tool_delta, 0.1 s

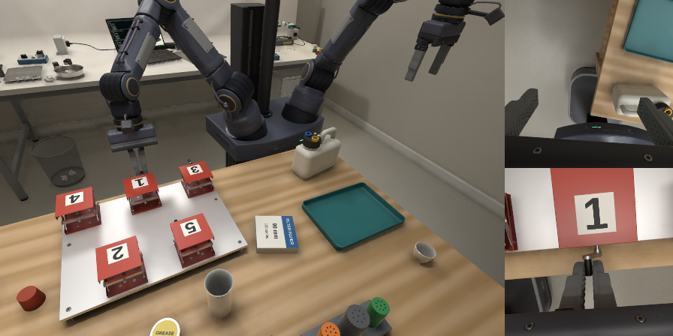R -278 476 565, 12 96 -25, -89 -1 -46, 8. L 464 207 704, 0 100 0, -83 0 -56, 110. Base. Camera 556, 4 62 78, 100 -6 0

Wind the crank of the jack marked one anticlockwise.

R496488513501500500499 L500501500500500500500 B500500500
